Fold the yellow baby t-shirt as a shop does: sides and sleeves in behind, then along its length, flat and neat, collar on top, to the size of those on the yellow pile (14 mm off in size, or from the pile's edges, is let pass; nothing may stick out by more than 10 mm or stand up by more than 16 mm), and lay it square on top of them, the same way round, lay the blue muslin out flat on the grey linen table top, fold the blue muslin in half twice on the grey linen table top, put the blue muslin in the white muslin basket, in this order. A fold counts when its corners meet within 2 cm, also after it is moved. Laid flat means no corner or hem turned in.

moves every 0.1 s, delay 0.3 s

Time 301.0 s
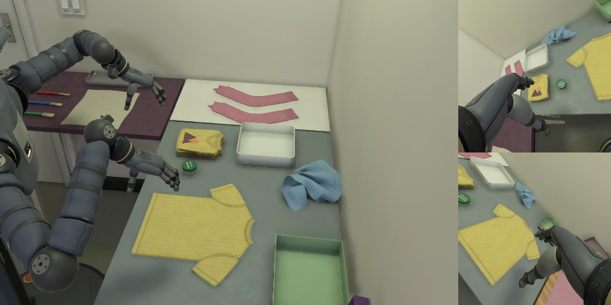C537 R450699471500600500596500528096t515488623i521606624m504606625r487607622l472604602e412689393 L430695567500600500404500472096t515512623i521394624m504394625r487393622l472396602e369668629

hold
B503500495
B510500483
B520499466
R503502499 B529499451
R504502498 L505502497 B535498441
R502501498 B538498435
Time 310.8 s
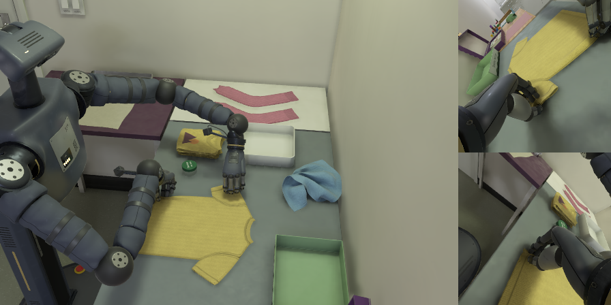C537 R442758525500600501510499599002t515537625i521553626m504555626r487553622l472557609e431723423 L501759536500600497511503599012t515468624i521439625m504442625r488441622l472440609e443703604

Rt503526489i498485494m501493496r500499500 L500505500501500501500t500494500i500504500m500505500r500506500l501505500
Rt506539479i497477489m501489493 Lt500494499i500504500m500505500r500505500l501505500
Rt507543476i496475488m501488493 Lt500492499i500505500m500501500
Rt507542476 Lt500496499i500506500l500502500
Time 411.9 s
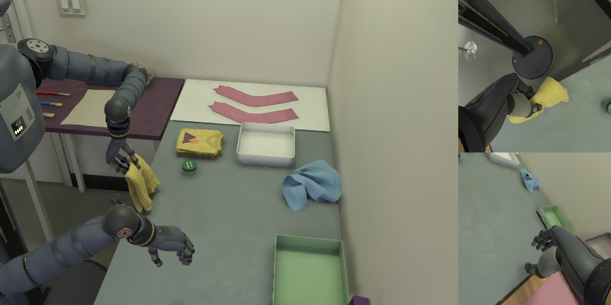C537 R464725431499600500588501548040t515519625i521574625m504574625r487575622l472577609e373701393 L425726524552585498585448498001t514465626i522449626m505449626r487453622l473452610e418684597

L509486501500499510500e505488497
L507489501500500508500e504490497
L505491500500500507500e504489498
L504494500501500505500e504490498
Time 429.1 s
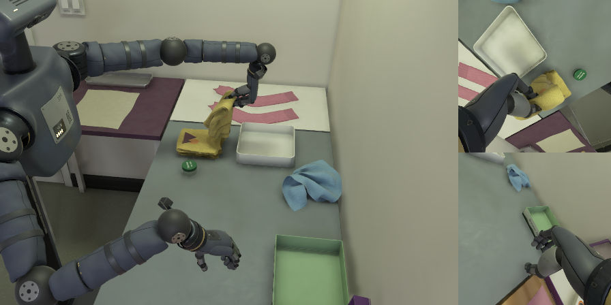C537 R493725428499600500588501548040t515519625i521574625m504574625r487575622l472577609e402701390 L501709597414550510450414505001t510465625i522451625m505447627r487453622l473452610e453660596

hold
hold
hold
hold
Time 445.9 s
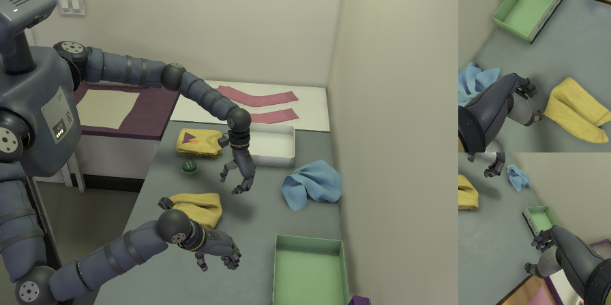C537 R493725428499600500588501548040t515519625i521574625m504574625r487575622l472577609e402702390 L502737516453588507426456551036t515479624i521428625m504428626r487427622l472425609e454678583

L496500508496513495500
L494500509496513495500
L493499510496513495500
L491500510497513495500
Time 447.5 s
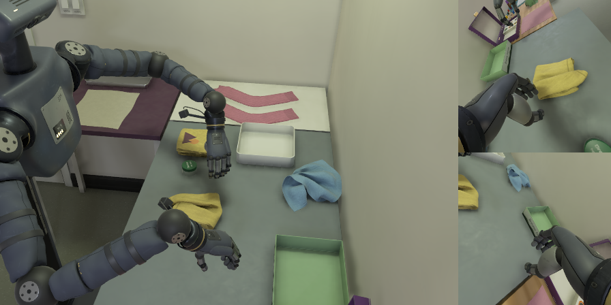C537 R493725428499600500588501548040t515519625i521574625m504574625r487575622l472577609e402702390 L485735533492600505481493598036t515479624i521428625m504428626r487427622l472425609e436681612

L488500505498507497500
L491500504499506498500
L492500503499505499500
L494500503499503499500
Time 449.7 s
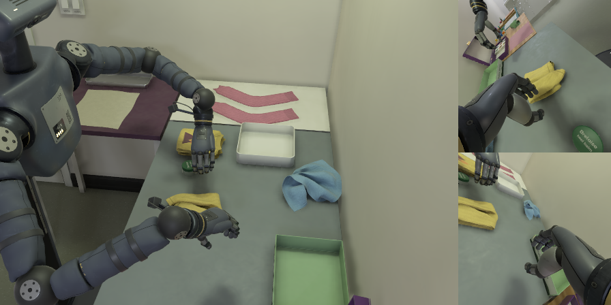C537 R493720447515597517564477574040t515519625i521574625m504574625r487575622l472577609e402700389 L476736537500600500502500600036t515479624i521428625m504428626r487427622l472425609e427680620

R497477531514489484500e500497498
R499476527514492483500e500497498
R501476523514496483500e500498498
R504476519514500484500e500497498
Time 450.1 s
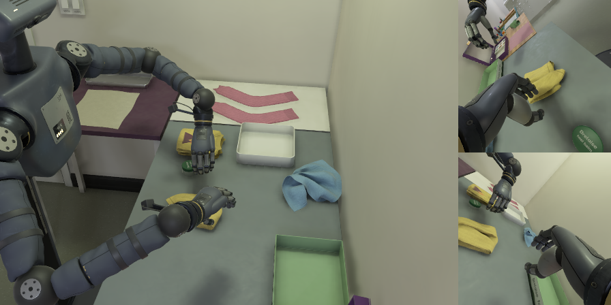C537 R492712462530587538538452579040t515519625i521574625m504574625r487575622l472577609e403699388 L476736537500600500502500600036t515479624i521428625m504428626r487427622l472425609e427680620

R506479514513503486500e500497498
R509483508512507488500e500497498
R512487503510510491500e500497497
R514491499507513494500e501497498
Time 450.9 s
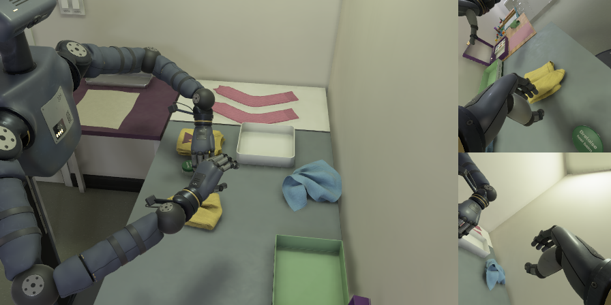C537 R499694476564551558516418555040t515519625i521574625m504574625r487575622l472577609e403695386 L476736537500600500502500600036t515479624i521428625m504428626r487427622l472425609e427680620

R507512496496512509500e505497501
R503518498494509512500e505496501
R498522500492506513500e505496501
R492525501490504514500e505495500
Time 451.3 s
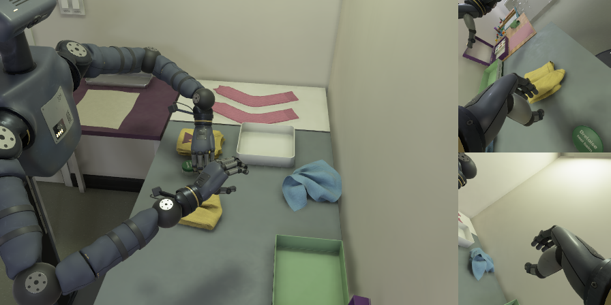C537 R505695472573553543531418549040t515519625i521574625m504574625r487575622l472577609e405694386 L476736537500600500502500600036t515479624i521428625m504428626r487427622l472425609e427680620

R486528504488501516500e505495500
R481528505488498517500e505495500
R475528507488494517500e505495500
R471526507488491516500e504495500
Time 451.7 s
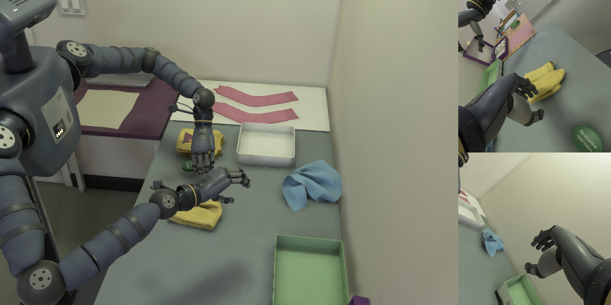C537 R504705472564571528551433554040t515519625i521574625m504574625r487575622l472577609e407692386 L476736537500600500502500600036t515479624i521428625m504428626r487427622l472425609e427680620

R469523507488490516500e504495500
R467521506489488515500e504496500
R466518506490487514500e504496500
R466514506491487513500e504496500
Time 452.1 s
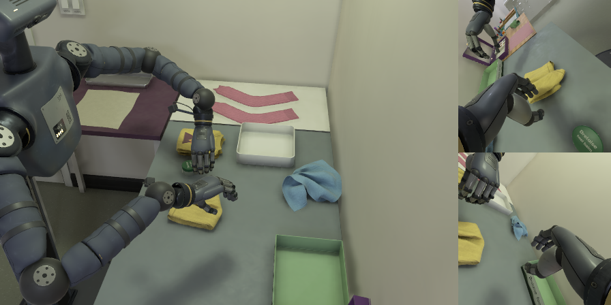C537 R493718474542589516560459568040t515519625i521574625m504574625r487575622l472577609e409690386 L476736537500600500502500600036t515479624i521428625m504428626r487427622l472425609e427680620

R467511505493486512500e503497501
R470509504494487510500
R473506503496488509500
R476504502497489508500
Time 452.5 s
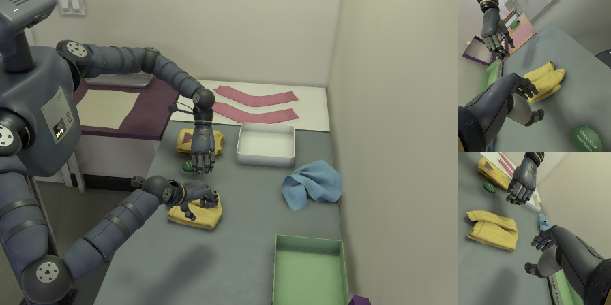C537 R477727476520598507552483584040t515519625i521574625m504574625r487575622l472577609e411688387 L476736537500600500502500600036t515479624i521428625m504428626r487427622l472425609e427680620

R481502501497491506500
R485502501498493505500
R489501501499495504500
R493500500499497502500
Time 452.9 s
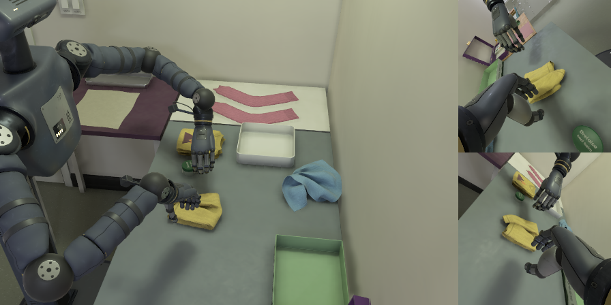C537 R464730477506600502536496593040t515519625i521574625m504574625r487575622l472577609e412687387 L476736537500600500502500600036t515479624i521428625m504428626r487427622l472425609e427680620

hold
hold
hold
R501501502500499500500t500494500i500506500m500507500r500506500l500507500 L497500498500501500500t500507501i500493500m500492500r500492500l500494500
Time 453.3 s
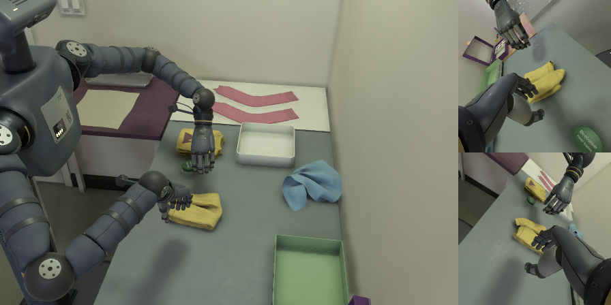C537 R459731477500600500528500596040t515519625i521574625m504574625r487575622l472577609e412686387 L476736537500600500502500600036t515479624i521428625m504428626r487427622l472425609e427680620

R501502504t500490500i500510500m500510500r500510500l501510500 L494500496t500512501i500488500m500488500r500488500l501491500
R501503507m500509500 L491501493501501500500
R502505509499499501500 L488501491
R503508510l500501500 L485502488501501500500l500497500
R503509512499499500500 L483504487502502500500
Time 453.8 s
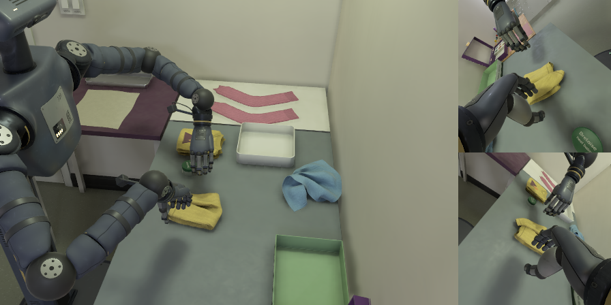C537 R459731478500600500527500596050t515514625i521580625m504580626r487580622l472583609e413687387 L474736536500600500503500600049t515485625i521421625m504421626r487420622l472419609e427680620

R503511513498498500500 L482505487502503500500l499498500
R503512513498498500500 L483506487502502500500
R503513511498498500500 L485508489502502500500
R502515509498498501500 L488509491501503500500
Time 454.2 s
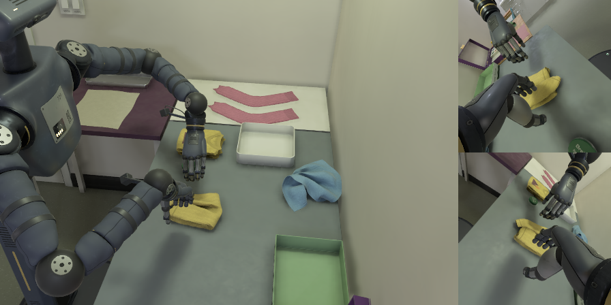C537 R460734483499600498526502597060t515509625i521584625m504584625r487585622l473587609e416689391 L468737531500600502505497600060t515491625i521416625m504416626r487415622l473414609e428681619

R501516506499498501500 L491510493501503500500
R501516504499498500500 L494510495502502500500
R500518502 L496512497e503502497
R500520501 L499514499
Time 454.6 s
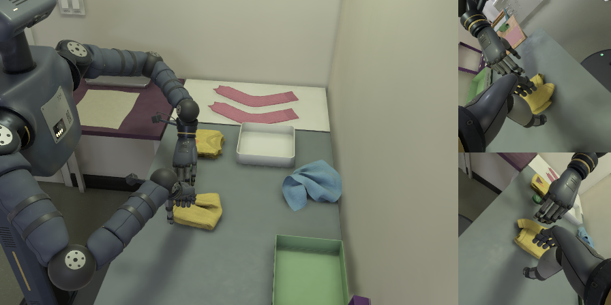C537 R461740487498600495523505597060t515509625i521584625m504584625r487585622l473587609e420692397 L462740527500600505509495599060t515491625i521416625m504416626r487415622l472414609e429683617

R500522501499500500500 L500516500500501499500
R500521500 L500517500
R499515499500500500500 L500515502500500500500
R499508497 L501511505
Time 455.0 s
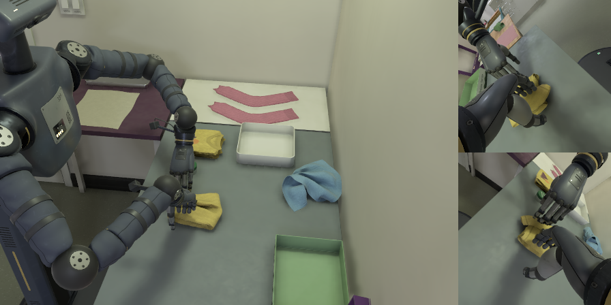C537 R462748489498600494521506598060t515509625i521584625m504584625r487585622l473587609e420695399 L460746525501600507510493599060t515491625i521416625m504416626r487415622l472414609e430685615

R499504493 L502508511
R499502490 L503506515
R499500491 L504505515
R499500492 L504504513
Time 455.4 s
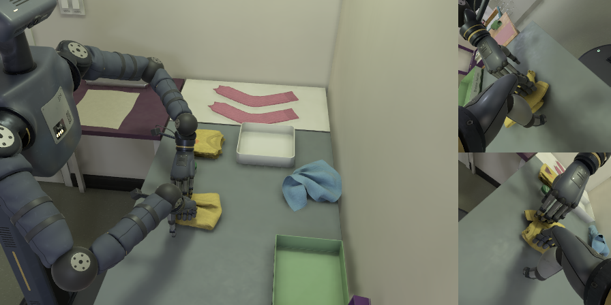C537 R461755488498600493521507598060t515509625i521584625m504584625r487585622l473587609e418698400 L460752526501600507511493599060t515491625i521416625m504416626r487415622l472414609e429687615

R499500493 L504503512
R500500494 L503502510
R500499496 L501502507
L501501504
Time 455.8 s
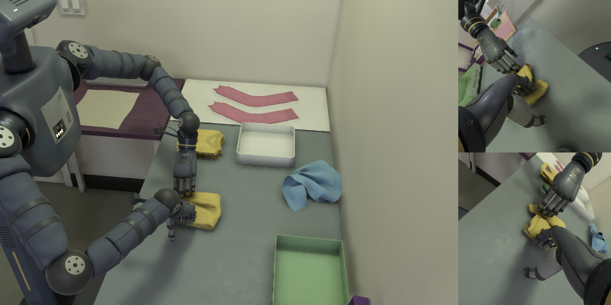C537 R461756484498600493521507598060t515509625i521584625m504584625r487585622l473587609e416697398 L462754532501600507511493599060t515491625i521416625m504416626r487415622l472414609e426687618

R499500499 L501500502
L500500501
hold
hold
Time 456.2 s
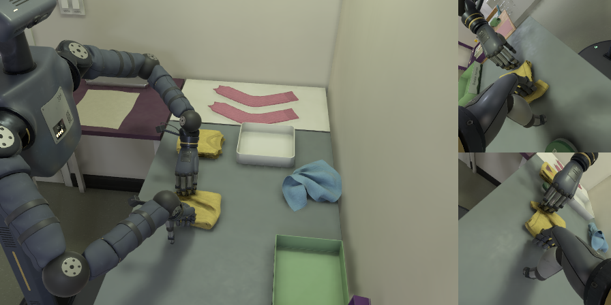C537 R461756482498600493521507598060t515509625i521584625m504584625r487585622l473587609e415697396 L463755536501600507511493599060t515491625i521416625m504416626r487415622l472414609e425686619

R500499500
R500497499
R500495499
R500494498
R500493498
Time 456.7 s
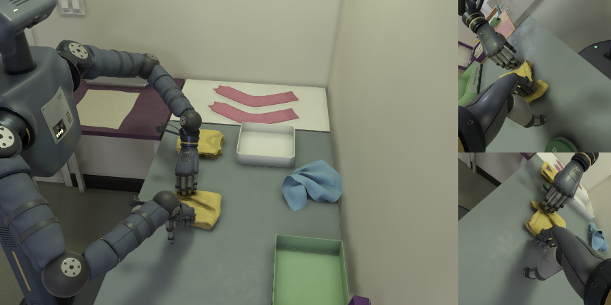C537 R461756482498600493521507598060t515509625i521584625m504584625r487585622l473587609e415697396 L463755536501600507511493599060t515491625i521416625m504416626r487415622l472414609e425686619

R500492499
R500491499
R500491499
R500492500
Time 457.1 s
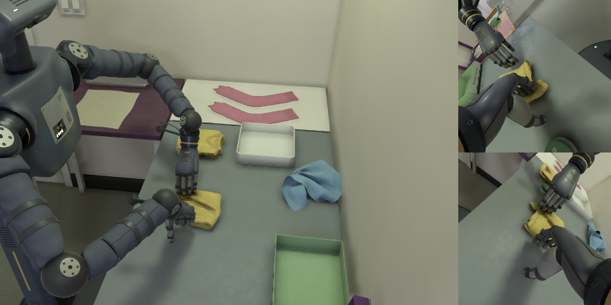C537 R461753481498600493521507598060t515509625i521584625m504584625r487585622l473587609e415696395 L463755536501600507511493599060t515491625i521416625m504416626r487415622l472414609e425686619

R500494500
R501497502
R501499506
R502499511
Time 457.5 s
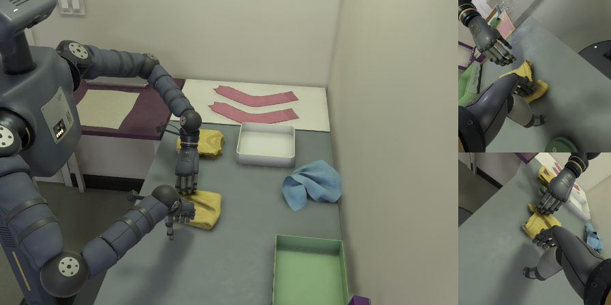C537 R461749481498600493521507598060t515509625i521584625m504584625r487585622l473587609e416694395 L463755536501600507511493599060t515491625i521416625m504416626r487415622l472414609e425686619

R503499515
R504499517
R504500518
R503500518
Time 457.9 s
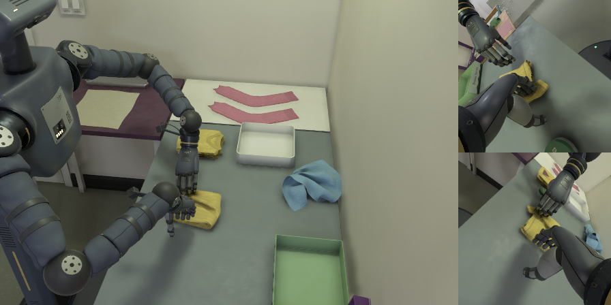C537 R461748484498600493521507598060t515509625i521584625m504584625r487585622l473587609e417695396 L463755536501600507511493599060t515491625i521416625m504416626r487415622l472414609e425686619

R503500517
R502499513
R502500509
R501501505
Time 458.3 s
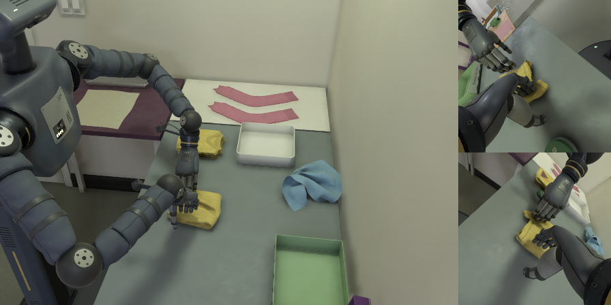C537 R463748492498600493521507598060t515509625i521584625m504584625r487585622l473587609e421696402 L463755536501600507511493599060t515491625i521416625m504416626r487415622l472414609e425686619

R500502502
R500504501
R500506501
R500508501
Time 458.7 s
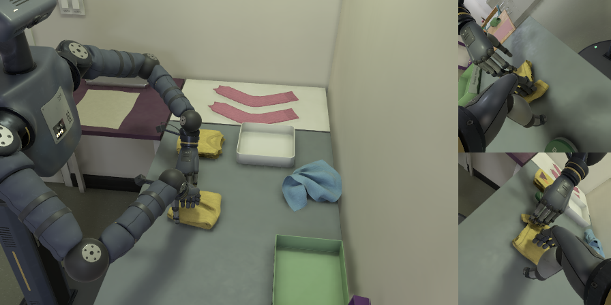C537 R464748496498600493521507598060t515509625i521584625m504584625r487585622l473587609e424697406 L463755536501600507511493599060t515491625i521416625m504416626r487415622l472414609e425686619

R500509500
R500509500
R500508500
R500507500
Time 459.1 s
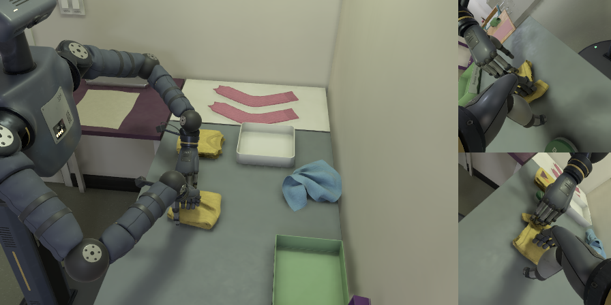C537 R464751496498600493521507598060t515509625i521584625m504584625r487585622l473587609e423698407 L463755536501600507511493599060t515491625i521416625m504416626r487415622l472414609e425686619

R500505500
R500504500
R500503500
hold
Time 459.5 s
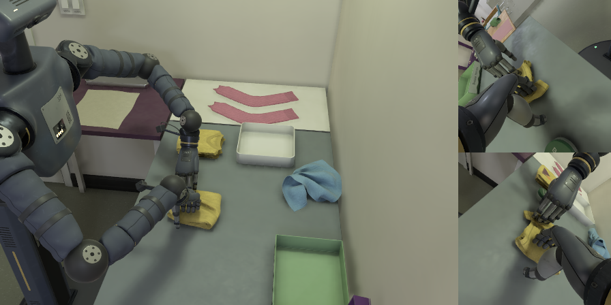C537 R464755496498600493521507598060t515509625i521584625m504584625r487585622l473587609e422700407 L463755536501600507511493599060t515491625i521416625m504416626r487415622l472414609e425686619

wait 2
R499501499 L501500501t500496500i500505500m500505500r500505500l500506500
Lt500489500i500512500m500512500r500512500l500513500
R500501498 L501501502i500512500m500512500r500512500l500512500
L501501502t500489499i500512500m500513499r500512500l500512500
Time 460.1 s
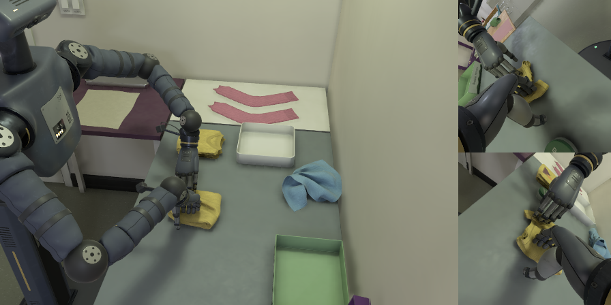C537 R464756497498600494521507598060t515509625i521584625m504584625r487585622l473587609e422700408 L463755536501600507511493599060t515491625i521416625m504416626r487415622l472414609e425686619

R500501498 L501500502t500489499m500506499r500506500l500505500
Ri500499501 L501500502t500490500i500505500m500505500r500506500l500505500
L501501502t500498500i500504500m500504500r500504500
R500501498 L501501502t500497500
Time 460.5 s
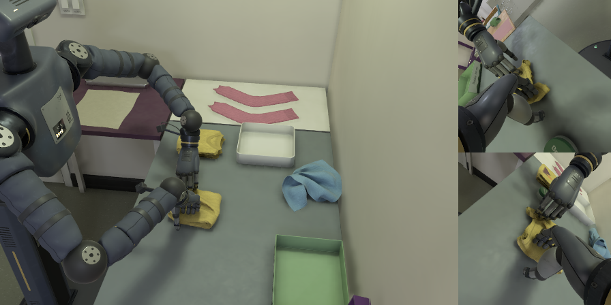C537 R464756496498600494521507598060t515509625i521585625m504585625r487585622l473587609e422700407 L463755537501600507511493599036t515480625i521429625m504429625r487428622l472428609e425686619

L502500502t500496499i500503500m500501500r500506500l500505500
Lt500498500i500501500m500501500r500501500l500501500
R500501498 L501500501t500494499i500504499m500502500r500505500l501505500
L501501502t499501500i500499500m500501500r500498500l501498500
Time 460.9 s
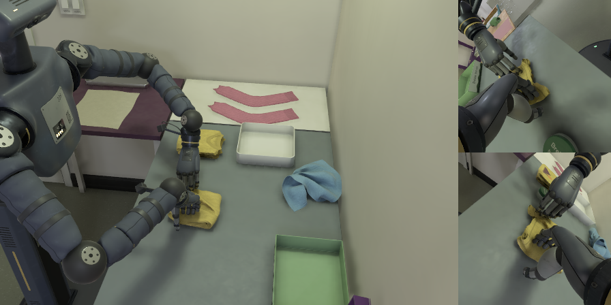C537 R464756496498600494521507598060t515509625i521585626m504585625r487585622l473587609e422700407 L463756538501600507511493599023t515473624i521435625m504435625r487434622l472432609e424686620

Ri500499499m500499499 L501501502i500499500
R499501499 L501500502l500497500
R499501498 L501500502
L501500501
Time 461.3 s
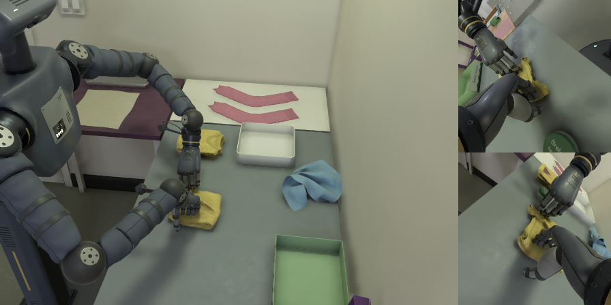C537 R464756495499600494521507598060t515509625i521584626m504585625r487585622l473587609e421700406 L464756538501600507511493599016t515468624i521438625m504436625r487438622l473436609e424685620

Rm500500501
R500500500
hold
L500500500
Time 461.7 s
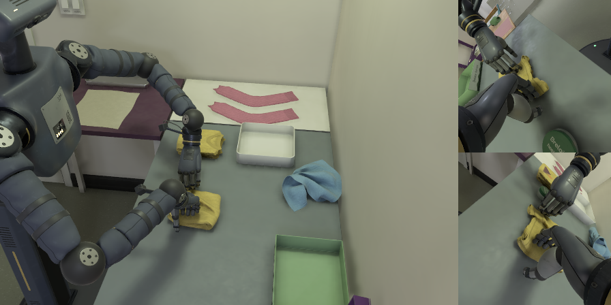C537 R464756494498600494521507598060t515509625i521584625m504584625r487585622l473587609e421700406 L464756539501600507511493599019t515471624i521436625m504436625r487435622l473433609e424685620

hold
Lt500505500i500495500m500494500r500495500l500495500
Ri499500500 L500498500500499500500
L500495500499498500500m500496500
L500493501498497500500
Ri500501501m501501501 L500491501498496500500
L500489501498495500500
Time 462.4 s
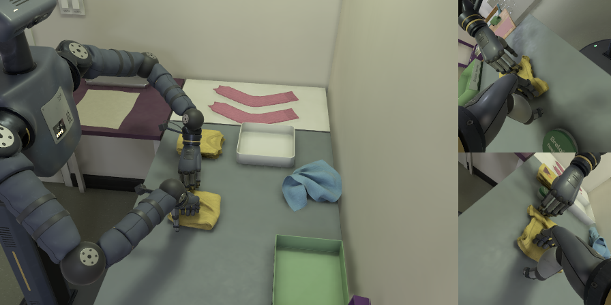C537 R464756495498600494521507598060t515509625i521584625m504584625r487585622l473587609e421700406 L464755539501600507510493599028t515475624i521432625m504431625r487431622l473429609e424685620

Ri501500500 L500487501498493500500
Ri501500500 L500488501497492501500
L499490501497491500500
Rm500500499 L499494500497488500500
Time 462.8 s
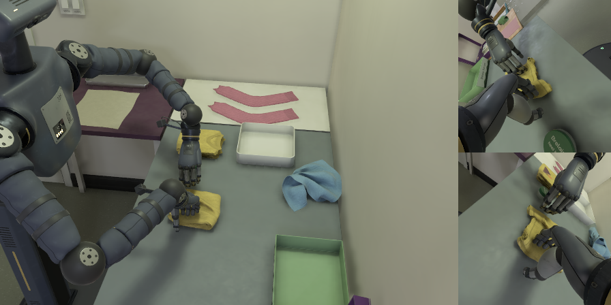C537 R464756495498600494521507598060t515509625i520584626m505585626r487585622l473587609e421700406 L464751539501600504503496600029t515475624i521431625m504431625r487430622l473428609e422683622

L498498499498485500500
Rm499500500 L497500499499483500500
L497501498500482500500
L496501496500482499500
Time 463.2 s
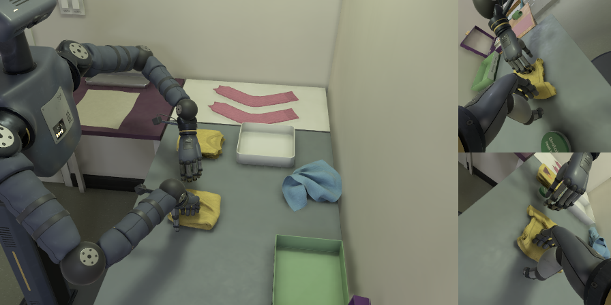C537 R464756495498600494521507598060t515509625i521584626m505584625r487585622l473587609e421700406 L464747540500600500487500599029t515475624i521431625m504431625r487430622l473428609e419681626

Ri500500499 L495500496499482499500
L494500495499482500500
L494501495499482500500
L494501494499482499500e495508498
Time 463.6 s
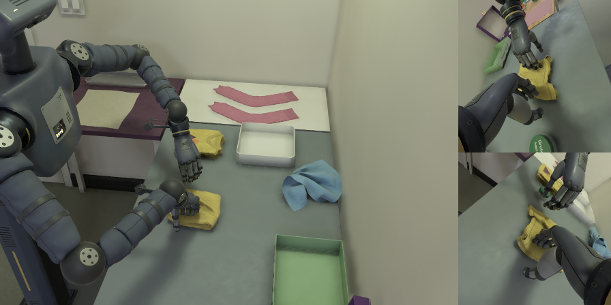C537 R464756494498600494521507598060t515509625i521584626m504584625r487585622l473587609e421700406 L462748538501600499460501592029t515475624i521431625m504431625r487430622l473428609e415681628

L495501494500482499500
L495501494500482499500
Ri500500501 L495501494499482500500
Rm500501500 L495501495499482500500
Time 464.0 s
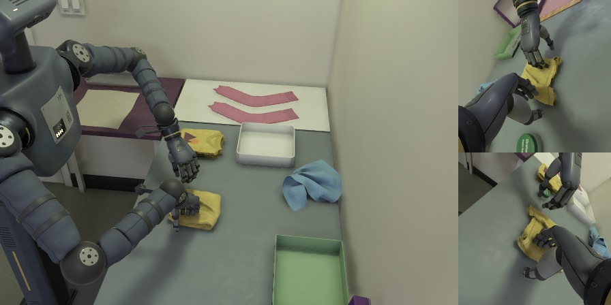C537 R464756495498600493521507598060t515509625i521584625m504584625r487585622l473587609e421700406 L460748536502600498437503578029t515475624i521431625m504431625r487430622l473428609e412684628

L496501496500482499500
L497501496500482499500
L498501496499483499500
L498502497499485500500
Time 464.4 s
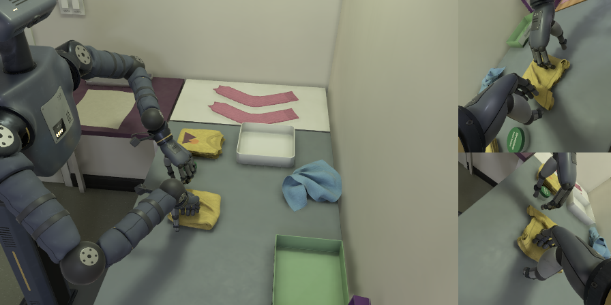C537 R464756495498600494521507598060t515509625i521584626m504584625r487585622l473587609e421700406 L458748534503600498418504557029t515475624i521431625m504431625r487430622l473428609e410691625

L499504499500488500500
L500506499500493500500
L500508499500496500500
L500511499500497500500
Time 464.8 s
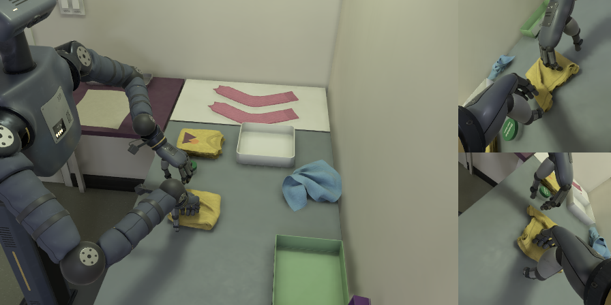C537 R464756494498600494521507598060t515509625i521584626m504585625r487585622l473587609e421700406 L457749532504600498407505535029t515475624i521431625m504431625r487430622l473428609e408699621

L499511499500497500500
L500510500501497500500
Ri499500499m501500500 L500510500501497500500
L500508500500498500500
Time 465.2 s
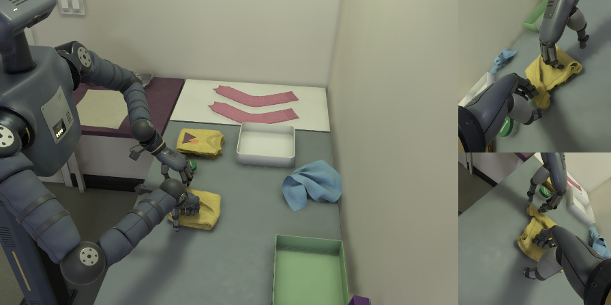C537 R464756494498600494521507598060t515509625i521584626m504585625r487585622l473587609e421700406 L457753532505600498404505529029t515475624i521431625m504431625r487430622l473428609e407703618

L500506500e501501500
Re502497499 L500504500500499500500e502500500
Ri501500500 L500503500
hold
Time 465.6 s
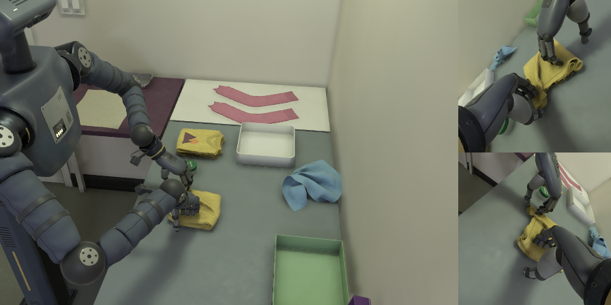C537 R464756494498600494521507598060t515509625i520584625m505584625r487585622l473587609e421700406 L457757532505600499403505525029t515475624i521431625m504431625r487430622l473428609e406706616

Rm499500500
Ri500500501
hold
hold
hold
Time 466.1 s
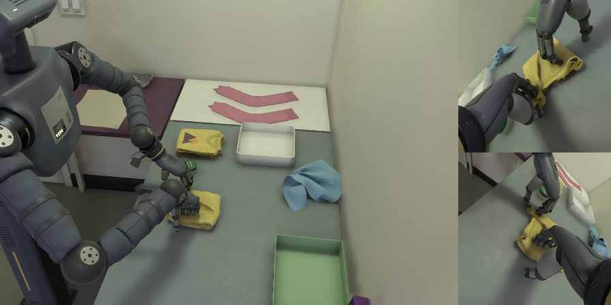C537 R464756494498600493521507598060t515509625i521584625m504584625r487585622l473587609e422699406 L457758532505600499403505524029t515475624i521431625m504431625r487430622l473428609e406706616

hold
Ri500501500
Rm500500501
L500502500i500499500
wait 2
L501501500
L501502500
Li500500501
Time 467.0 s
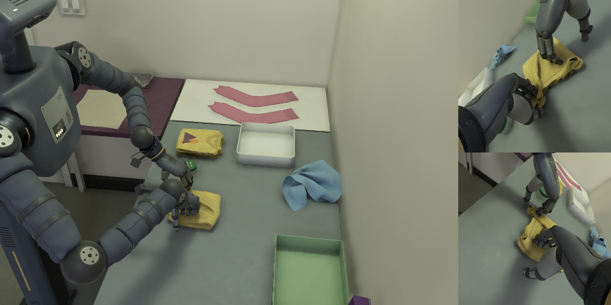C537 R464756495498600494521507598060t515509625i521584626m504584626r487585622l473587609e422699406 L457758532505600499403505525030t515476624i521431625m504431625r487430622l473428609e406706616

L500501500
Rm500500499
Ri501500499
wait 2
Li500498500
Lt500496501i500506500m500505500r500506500l500505500
Rm500501501 L501502500
Ri500500501 Lt500496500i500506500m500505500r500506499l500505500
L501502500t500494499i500507499m500505500r500506499l500505500
